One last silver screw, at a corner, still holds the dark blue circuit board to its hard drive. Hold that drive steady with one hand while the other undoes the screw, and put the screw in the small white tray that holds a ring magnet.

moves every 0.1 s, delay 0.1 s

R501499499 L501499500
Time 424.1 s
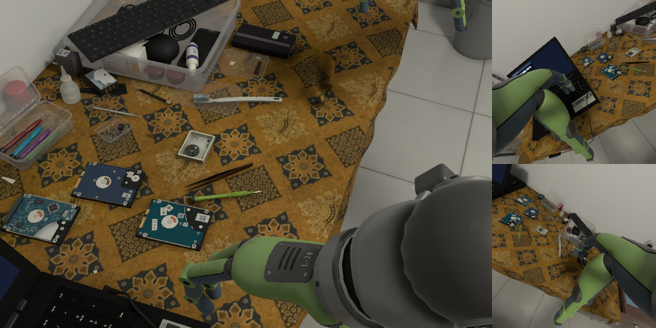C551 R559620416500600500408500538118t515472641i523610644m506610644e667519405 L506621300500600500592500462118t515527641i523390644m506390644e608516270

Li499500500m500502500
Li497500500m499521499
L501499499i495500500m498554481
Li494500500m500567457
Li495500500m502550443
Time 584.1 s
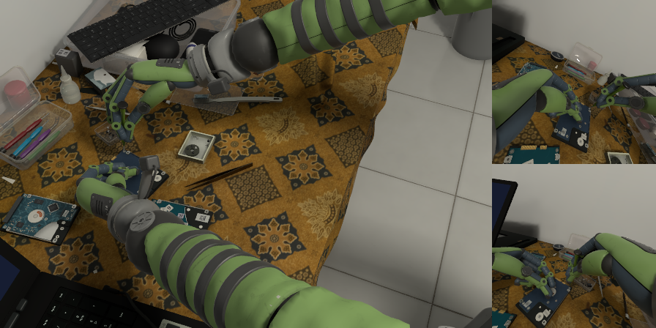C551 R452664398451582470414459529000t516539646i523546643m506553644e587591395 L451673385509557582600496492000t515469646i522449644m499467581e536603277

R501501504501477499500
R502501503502480499500t500518497
R503501501501487499500
R503501500501493499500
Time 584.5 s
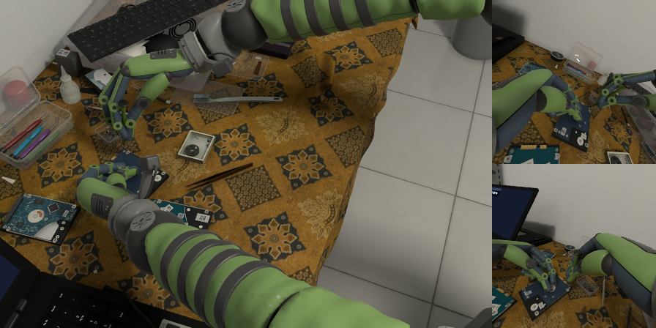C551 R452664399459582460409458507000t516539646i523546643m506553644e584601399 L451673385509557582600496491000t515468646i522449644m499467581e536603277

hold
hold
hold
R502497500
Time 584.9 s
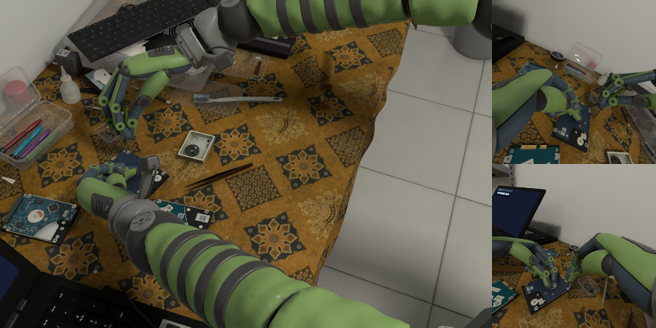C551 R453664399463583458409459498000t514539646i523546643m506554644e584604399 L451673385509557582600496491000t515468646i522449644m499467581e536603277

R502494499
R502492499
R502491499
hold
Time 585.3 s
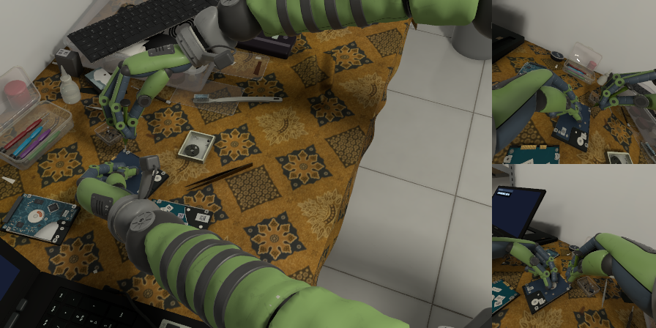C551 R453663399464583458409459498000t514539646i523546643m506553644e584603399 L451673385509557582600496491000t515468646i522449644m499467581e536603277

Lt497502500
hold
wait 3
R501498499 Li501500500
hold
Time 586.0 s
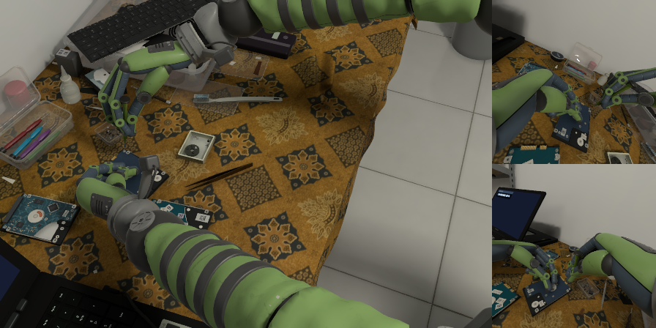C551 R453662399464583458409459498000t514539646i523546643m506554644e584602399 L451673385509557582600496492000t515469646i522449644m499467581e536603277

hold
Li499500500
hold
Lt498500500
hold
R500499499500503499500
R498499498502507497500t502518497i498495498m500484492
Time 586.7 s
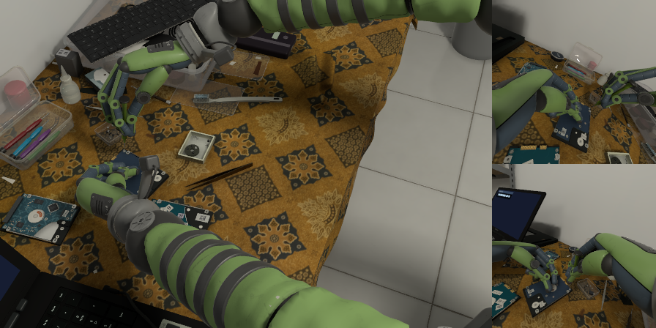C551 R453661398464583458409459498000t514539646i523546643m506554644e584602399 L451673385509557582600496492000t515468646i522449644m499467581e536603277

R497499497502513496500
R499499497500519497500
R501499497499521499500
R503499498498519500500
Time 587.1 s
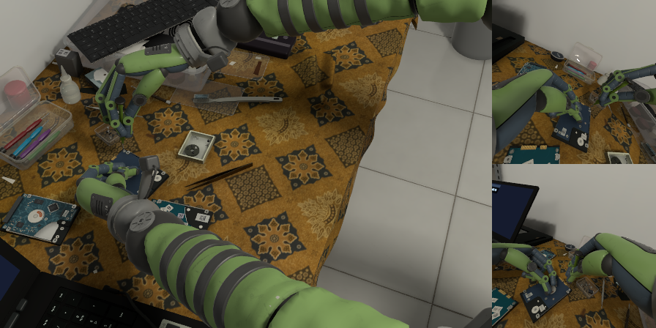C551 R452662398462585463408462509000t514538646i523546643m507553644e584597395 L451673385509557582600496491000t515468646i522449644m499467581e536603277

R503500498499516500500
R502499498499514500500 Lt497500499
R502499497499513500500
R503500497498513500500
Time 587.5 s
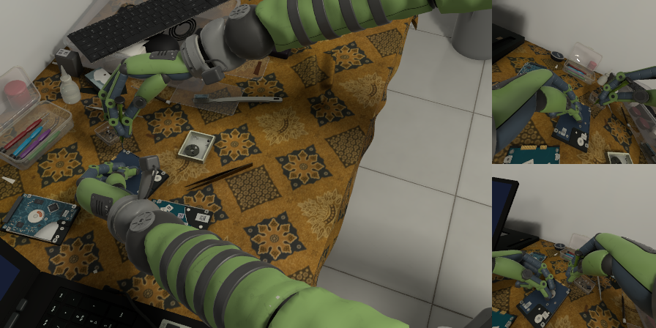C551 R451661398455584470411463528000t514538646i523546643m507553644e586590393 L451673385509557582600496491000t515468646i522449644m499467581e536603277

R503502497498515500500
R503501497498518500500
R502500497498520500500
R501498497498521500500
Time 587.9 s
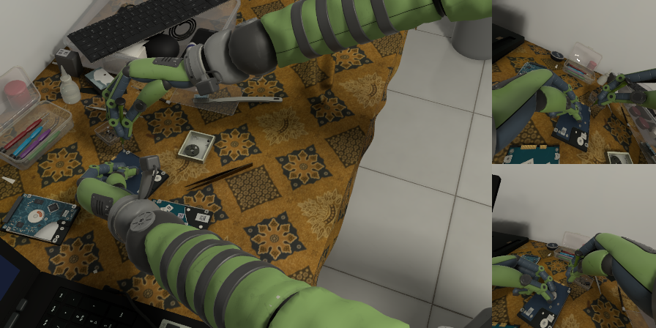C551 R452662397451584476417464543000t514538646i523546643m507553644e586587384 L451673385509557582600496491000t515467646i522449644m499467581e536603277

R500497497498526501500
R500497496497531501500
R499496494497532501500
R499496494497530502500
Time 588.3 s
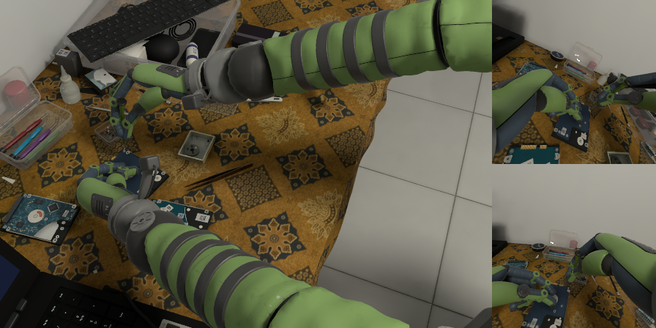C551 R452662397446583488432466565000t514538646i523546643m507553644e584589363 L451673385509557582600496491000t515467646i522449644m499467581e536603277

R499498496498524501500 Lt497502500
R500500497498518501500t503518497
R500501499499511501500
R500503499
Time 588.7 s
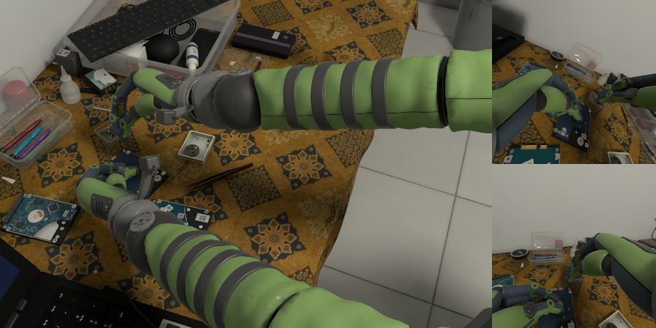C551 R451662397444583501454468583000t514538646i523546643m507553644e584597351 L451673385509557582600496491000t515468646i522449644m499467581e536603277

R500504500
hold
R501501501
hold
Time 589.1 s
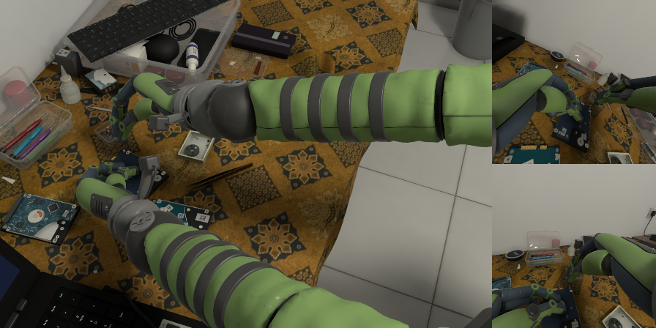C551 R450663396443582504458468585000t515538646i523547643m507553644e583600349 L451673385509557582600496492000t515468646i522449644m499467581e536603277

hold
hold
R502499500 Lm501500501
R503498501
Li499501500
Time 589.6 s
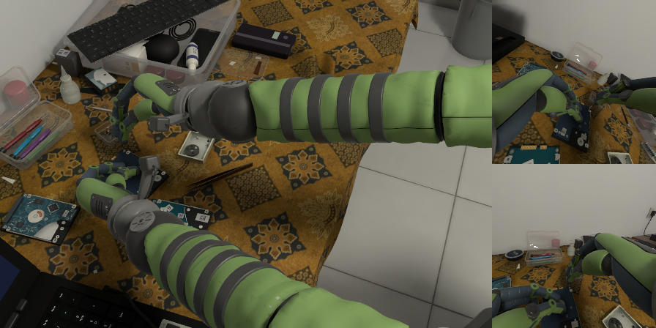C551 R451663396443582504458468585000t515538646i523547643m507553644e583600349 L451673385509557582600496492000t515468646i522449644m500467581e536603277

R503499501
R502500501 Lt497500499
R502501501
hold
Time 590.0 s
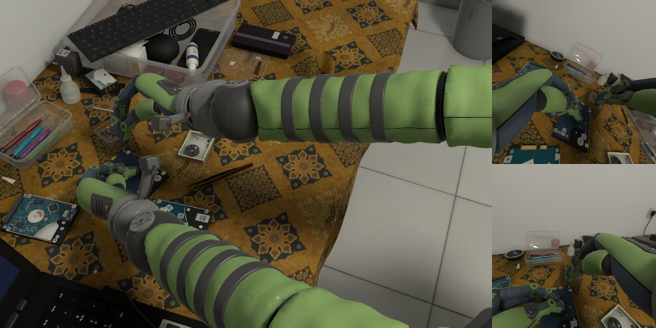C551 R451663397443582504458468585000t515538646i523547643m507553644e583600349 L451673385509557582600496491000t515468646i521449644m500467581e536603277

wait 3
Lt496502500
R501500501
hold
hold
R501501501
R501502501 Li499500499
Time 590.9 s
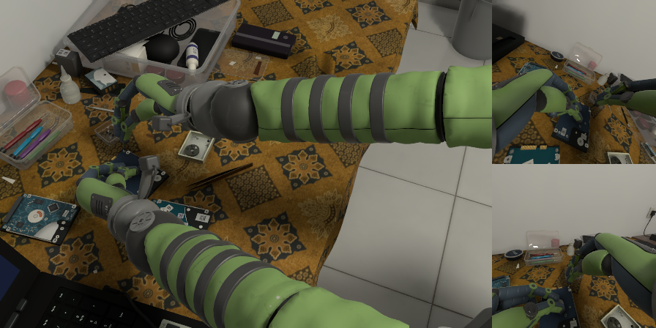C551 R451663397443582504458467585000t515538646i523547643m507553644e583600349 L451673385509557582600496492000t515468646i521449644m500467581e536603277

R501502501501496499500
R501502502501492499500 Li499500500
R502502503502485499500
R502502503502480500500
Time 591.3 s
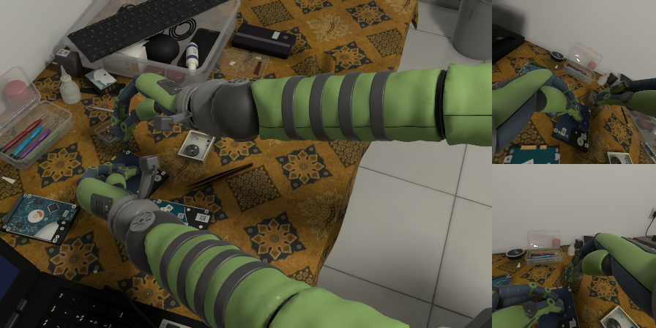C551 R451663397443582502455467583000t515538646i523547643m507553644e583599349 L451673385509557582600496492000t515468646i520449644m500467581e536603277

R502502504502477500500 Li500501500
R502502504503475500500
R502503504503474499500 Lt497500499
R502503504503474499500e501485561
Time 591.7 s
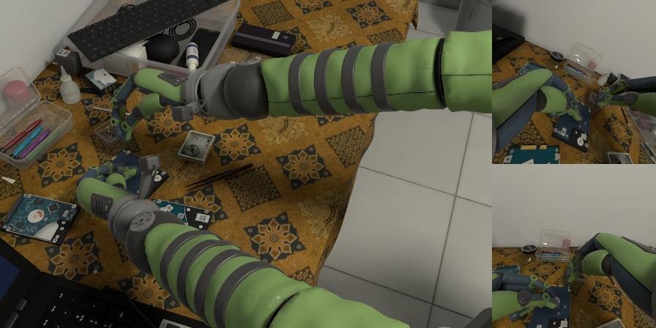C551 R451663397444583491438465570000t515538646i523547643m507553644e584593357 L451673385509557582600496492000t515468646i521449644m500467581e536603277

R502503503502474499500
R501503503502475499500
R501502503502477500500
R501501503502480500500e505510563 Lt497502500
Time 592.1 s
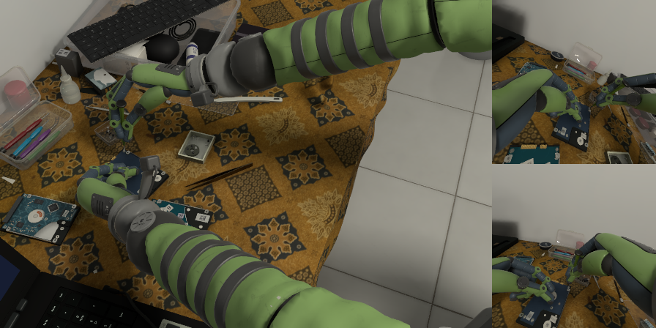C551 R452664398448583481422464551000t515538646i523547643m507554644e585588377 L451673385509557582600496491000t515467646i521449644m500467581e536603277

R501501503502482500500
R501501502502481500500
R501501502502479500500
R501501502502476499500
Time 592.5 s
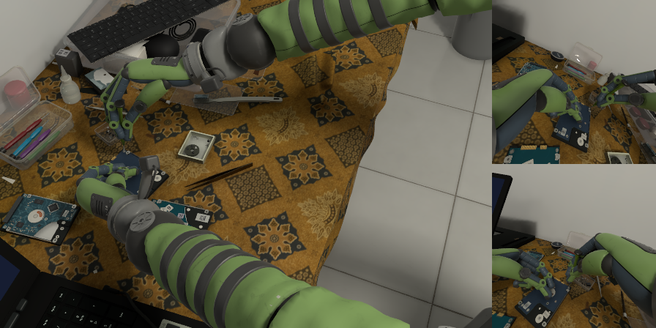C551 R451664398454584471412462529000t515538646i523547644m507553644e586591394 L451673385509557582600496492000t515468646i521449644m500467581e536603277

R501501503502475499500 L502501500i501501499
R502502502502480499500 Lm499500500
L502502500
Li499500500
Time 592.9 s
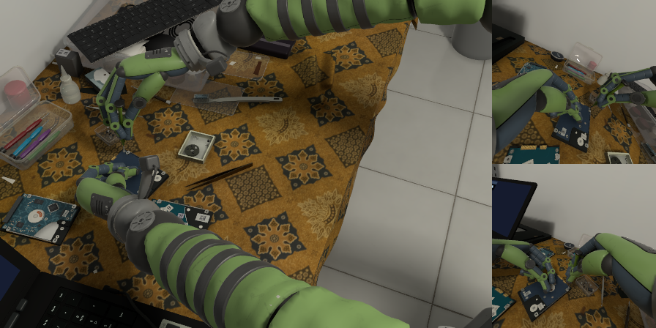C551 R452664399463585463408462505000t515538646i523547644m507553644e583601396 L451673385509557582600496492000t515468646i522450644m500467581e536603277

hold
R502502499
R502502499500499499500
hold
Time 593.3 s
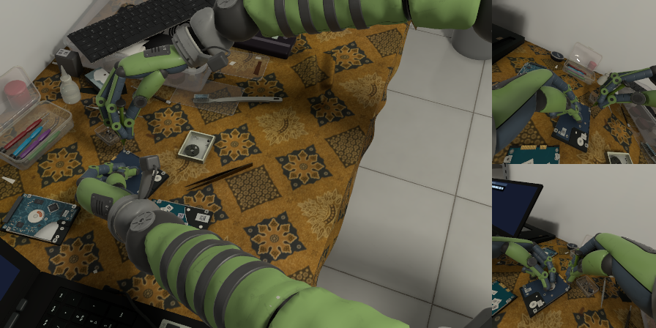C551 R452664399465585462407462500000t515538646i523547644m507554644e583603397 L451673385509557582600496492000t515468646i521450644m499467581e536603277

hold
hold
R503499499 Li501500500
R503496499 Lt498500499
